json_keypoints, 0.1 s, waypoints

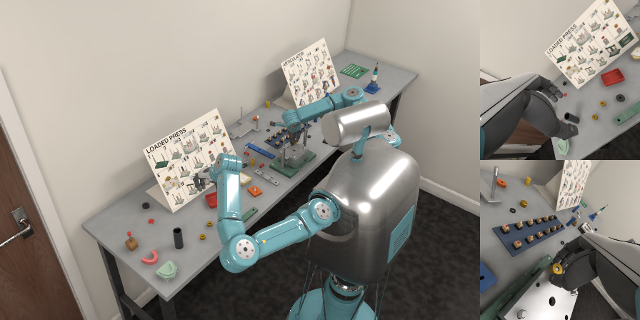R 526 -308 88, 0 0 -100, 21 -98 0, 19, tips 14 30 124, 24 65 125, 6 64 125. L 431 351 296, 0 -1 -100, -100 -1 0, 63, tips 15 -7 125, 21 -85 125, 4 -86 125. Base. Camera -389 1125 1388, 50 -57 -64, -75 -66 0
{"right": {"points": [525.5, -308.6, 208.5, 522.0, -289.3, 88.5, 530.1, -327.4, 88.4], "thumb": [13.9, 30.4, 123.7], "index": [23.6, 65.0, 125.3], "middle": [6.0, 63.9, 124.6]}, "left": {"points": [430.4, 351.7, 416.4, 388.9, 350.7, 296.3, 472.3, 351.5, 296.5], "thumb": [15.1, -7.3, 124.6], "index": [21.0, -85.4, 125.3], "middle": [4.2, -86.0, 124.9]}, "base": [0.0, 0.0, 0.000]}

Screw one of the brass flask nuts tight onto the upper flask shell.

{"right": {"points": [524.6, -309.7, 208.3, 509.5, -296.5, 88.3, 540.2, -322.2, 88.3], "thumb": [13.8, 30.7, 123.5], "index": [23.7, 65.6, 125.2], "middle": [6.0, 64.4, 124.4]}, "left": {"points": [430.1, 350.8, 416.5, 388.6, 349.8, 296.4, 472.3, 350.6, 296.6], "thumb": [15.2, -7.8, 124.6], "index": [21.0, -85.6, 125.3], "middle": [4.3, -86.6, 125.9]}, "base": [-0.1, -0.4, 0.000]}
